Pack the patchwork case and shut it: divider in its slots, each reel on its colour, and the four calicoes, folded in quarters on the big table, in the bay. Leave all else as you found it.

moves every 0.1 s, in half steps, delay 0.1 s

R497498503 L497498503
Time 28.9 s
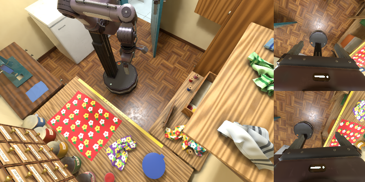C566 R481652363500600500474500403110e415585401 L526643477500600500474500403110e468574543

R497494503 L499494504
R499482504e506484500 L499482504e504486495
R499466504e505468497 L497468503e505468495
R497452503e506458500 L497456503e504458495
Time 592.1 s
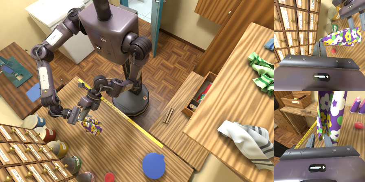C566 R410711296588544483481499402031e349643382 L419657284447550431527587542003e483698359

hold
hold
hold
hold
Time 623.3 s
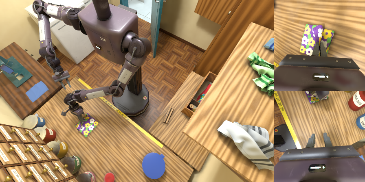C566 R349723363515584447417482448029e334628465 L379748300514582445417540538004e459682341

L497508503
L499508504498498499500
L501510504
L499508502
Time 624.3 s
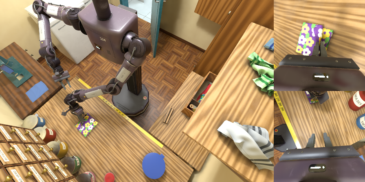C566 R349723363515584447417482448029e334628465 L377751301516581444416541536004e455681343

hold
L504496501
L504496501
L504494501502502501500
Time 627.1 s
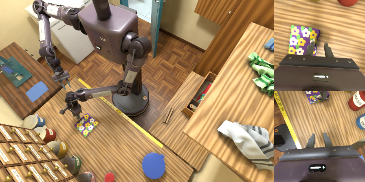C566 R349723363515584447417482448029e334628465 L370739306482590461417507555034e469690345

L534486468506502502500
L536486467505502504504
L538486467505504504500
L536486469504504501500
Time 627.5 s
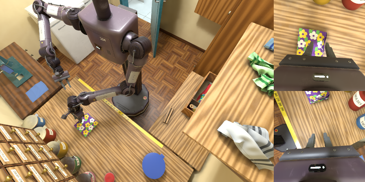C566 R349723362515584447417482448029e334628465 L377736299480592466418503557041e474692346

L531488471504502501500
L525490476504500501503
L521494485504500501500
L513494489
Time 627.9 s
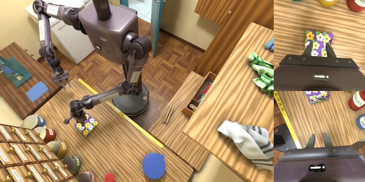C566 R349723363515584447417482448029e335628465 L383734293478593469419500558044e477694348

L508496494
hold
hold
hold
L507502496502502501500
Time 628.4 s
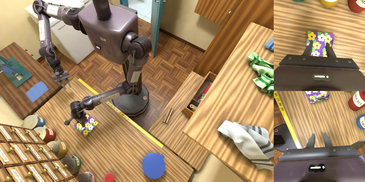C566 R349723363515584447417482448029e335628465 L384734292478593470419500558044e477694348

L513508491
L516516488502504501500
L521522483504504499500
L525526478506504500500
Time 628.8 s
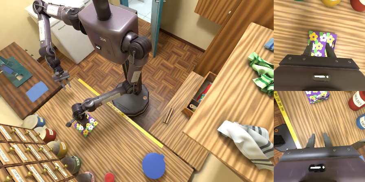C566 R349723363515584447417482448029e335628465 L386736290477593471420499560044e478695349

L525528476506504500500
L522532479506504500500
L518534482507504498500
L512536487505502497500
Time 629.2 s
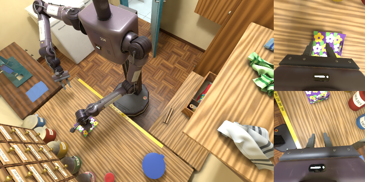C566 R349723363515584447417482448029e334628465 L391743285477595477422496562044e477695351

L508532492502500499500
L505526497
L504520499
L504512501500500500500
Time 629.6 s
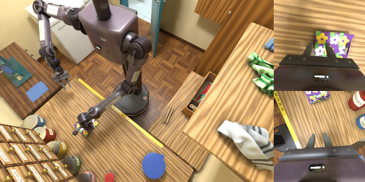C566 R349723363515584447417482448029e335628465 L392751283478595480422496563044e476694350

L502506501
L502502501
hold
hold
hold
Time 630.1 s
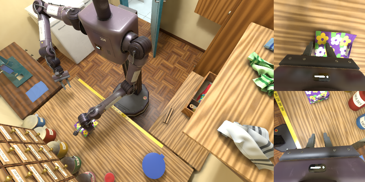C566 R349723363515584447417482448029e335628465 L392752283478596480422496563044e476694350

L502502501
L502504501
L502506501
L502506501
L504506501
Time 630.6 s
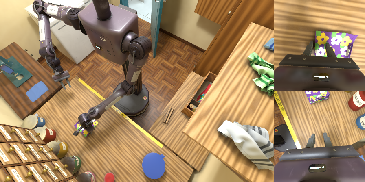C566 R349723363515584447417482448029e335628465 L392754283479596480422496563044e476694350

L504506501
L504506501
L503508503
hold
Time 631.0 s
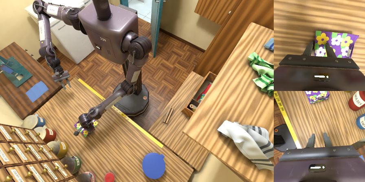C566 R349723363515584447417482448029e335628465 L392755283478595480422496563044e476694350

L504508501
L501508502501500498489
L498508506
L495508509500500500478
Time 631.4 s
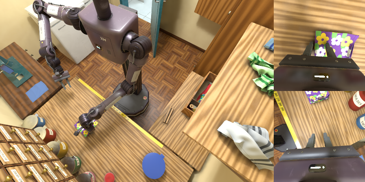C566 R349723363515584447417482448029e334628465 L392755283478595480422495563044e475694349

L493508509
L498508508501500498490
L498508508501500498490
L495508509501500498492
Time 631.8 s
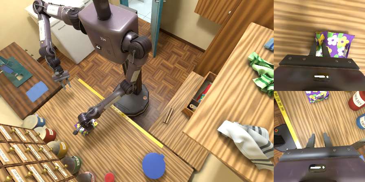C566 R349723363515584447417482448029e334628465 L390754284478595480422495563017e475694350

L493508510501500498493
L495508509500502500495
hold
hold
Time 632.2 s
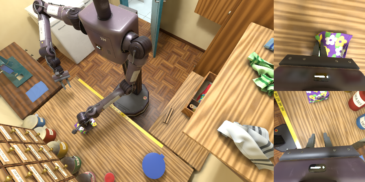C566 R349723363515584447417482448029e334628465 L388754285478595480422496563004e474693350

hold
L503508503501500498490
hold
L504508501
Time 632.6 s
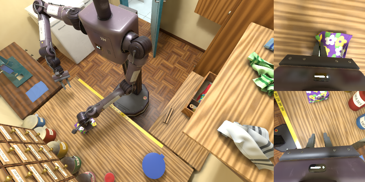C566 R349723363515584447417482448029e334628465 L388754286478595479422496563004e474693349

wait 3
L502498501500500500500
L503496503
L501486502
R504498501 L501476502498498501500
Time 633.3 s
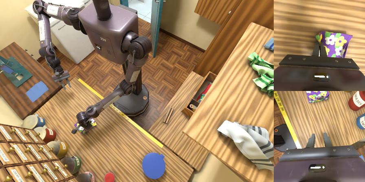C566 R349723363515584447417482448029e334628465 L388754286479596480422496563004e474693350

L501468502496498501500
L501466502496498499500
L499466502
L499466502498498499500
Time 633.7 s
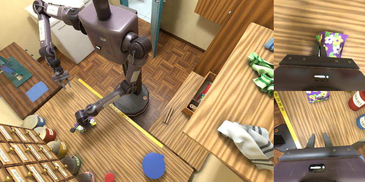C566 R349723363515584447417482448029e335628465 L388748286479595477422498562003e475694350

L499468502
L501474502498500499500
L501480502
L502488501498500499500
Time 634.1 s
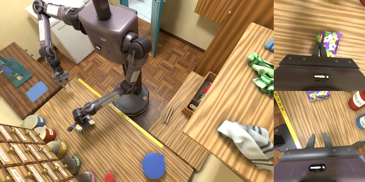C566 R349723363515584447417482448029e334628465 L387742286480595476421499561003e475694349

L502494501
hold
hold
hold
L502494501
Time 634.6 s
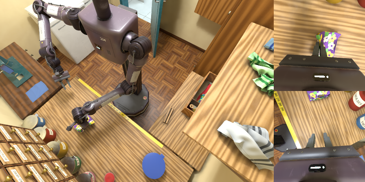C566 R349723363515584447417482448029e334628465 L387740287480595475421500561003e475694349

L502488501498500501500
L501482502497500503500
L503478505497498503500
L501472502497498503500
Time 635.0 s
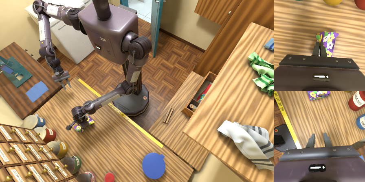C566 R349723363515584447417482448029e334628465 L387737287479594473421500561003e476694349

L501472502
L501472504498500501500
L499470504495498503500
L501470504495498503500
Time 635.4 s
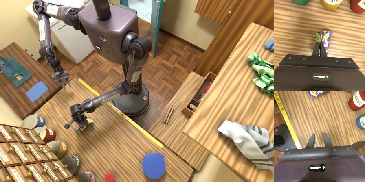C566 R349723363515584447417482448029e334628465 L387731287478593471421500561003e477694349

L501470504495500503500
L501474502497500503500
L501478502
L501484502498500501500
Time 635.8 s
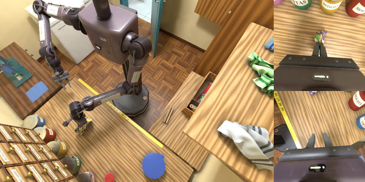C566 R349723363515584447417482448029e334628465 L386726288476592468420500560003e478694348

L502488501
hold
hold
hold
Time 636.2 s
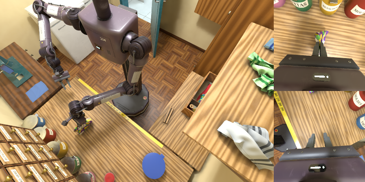C566 R349723363515584447417482448029e334628465 L386724288476591467420500560003e478694347

hold
hold
hold
hold
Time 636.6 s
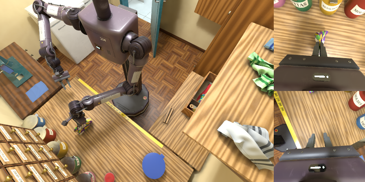C566 R349723363515584447417482448029e334628465 L386724288476591467420500560003e478694347

hold
hold
L508492500499498502500
L515484498497498503500
L522476496497498503500
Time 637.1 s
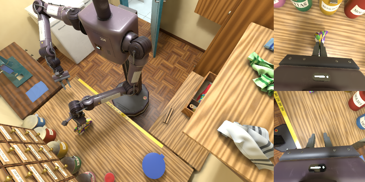C566 R349723363515584447417482448029e334628465 L386723288475591467420500560003e479694347

L528470496497496503500
L533466495495496503500
L533462493495496505500
L536460491495496505500
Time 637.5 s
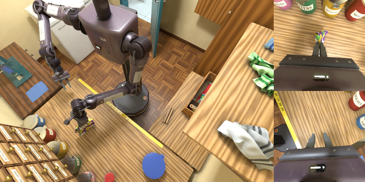C566 R349723363515584447417482448029e334628465 L391718287474590464419500558003e483695348

L536460491495496505500
L535458493493496504500
L535460493493494502500
L535460493495496503500
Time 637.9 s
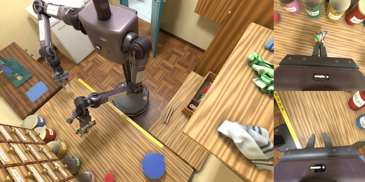C566 R349723363515584447417482448029e334628465 L399708285472587459417500556003e488696348

L533458493495498505500
L533458495493500504500
L532458497493500504500
L528462497495500505500
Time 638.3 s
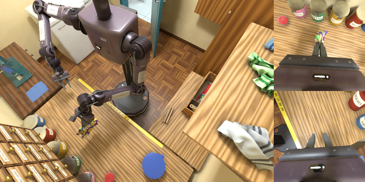C566 R349723363515584447417482448029e334628465 L406699284470584454416500554003e492697348

L524468496495500503500
L519478497497500503500
L513486497
L506492500
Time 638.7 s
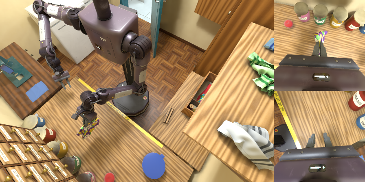C566 R349723363515584447417482448029e334628465 L411692283468581451416499554003e493697350

L504496499498500499500
L504498501
hold
hold
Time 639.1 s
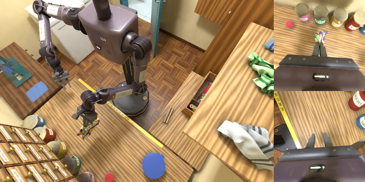C566 R349723363515584447417482448029e334628465 L411692283468581451416500554003e494697349

hold
hold
hold
hold
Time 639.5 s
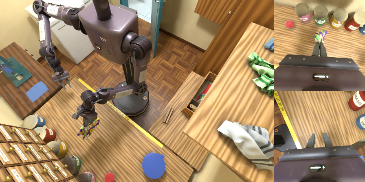C566 R349723363515584447417482448029e334628465 L411691283468581451416500554003e494697349

hold
hold
B500500503
B500501512
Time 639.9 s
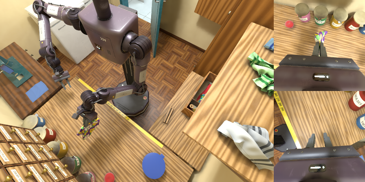C566 R349723363515584447417482448029e334628465 L411692283468581451416500555003e494697349

B500503524
B500504536
R507498498500500500500 B501505546
R504498499 B501506555
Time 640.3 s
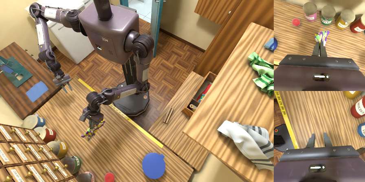C566 R355723353519583448421482441029e332628456 L424691279472581448412500547003e499697352

B500507562
R501498502 B500508568
B500508572
B500508575
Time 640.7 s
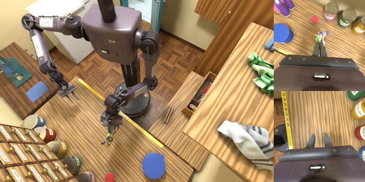C566 R372723332529583453434482427029e330628430 L455691272483581444404500529003e513697359

B500508576
B500508574
B500508570
B501507566
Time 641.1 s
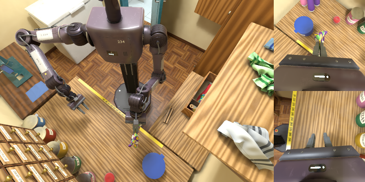C566 R398723312539583461453482413029e333628398 L492692274496581441400500506003e528697371

B501506559
B500506550
B500505540
B500503530
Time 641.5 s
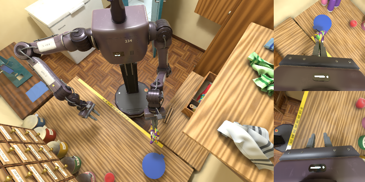C566 R419723301545583469469482407029e342628374 L518692280506581441401500489003e538697383

B500502519
B500501509
B501500507
B502501516
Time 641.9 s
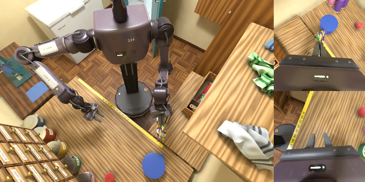C566 R426723299547583471474482405029e346628365 L526691283509581442401500484003e541697387

B504503529
B505504541
B506504550
B507505559
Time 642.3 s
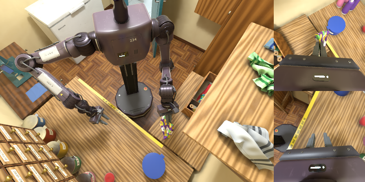C566 R439723294550583476483482403029e351628354 L540692287515581443404500474003e544697392

B508506566
B509507571
B509507574
B509507575
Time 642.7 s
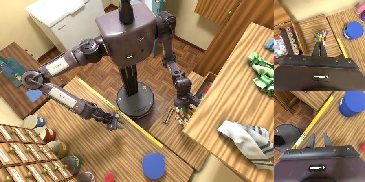C566 R468723287554583487504482402029e369628329 L568691302527581448411500454003e550697404

B509507575
B509506572
B508506567
B507506561
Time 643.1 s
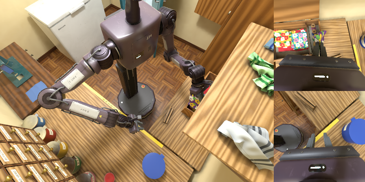C566 R497723286555583498523482404029e395628305 L592692321537581454422500437003e554697420

B506505553
B505503544
B504503533
B503502522
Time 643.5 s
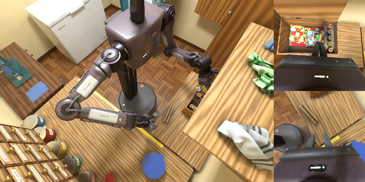C566 R522723291554584508540482410029e416628291 L610692342544581461435500424003e555697432

B502501510
hold
hold
hold
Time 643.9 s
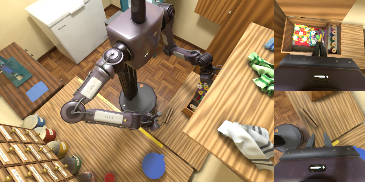C566 R526723292554583509543482411029e422628288 L612692345545581463437500422003e555697434

hold
hold
hold
hold
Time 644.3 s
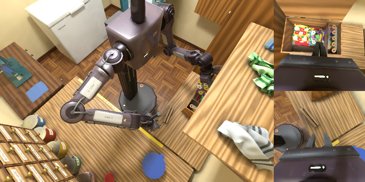C566 R526723292554583509543482411029e422628288 L612691345545581463437500423003e555697434

hold
hold
hold
L504502499
L508504492
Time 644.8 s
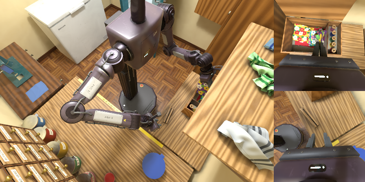C566 R526723292554583509543482411029e422628288 L612692345546581463437500423003e555697434

L514508487500498500500
L518512482
L521514477499498498500
L524514475497496497500
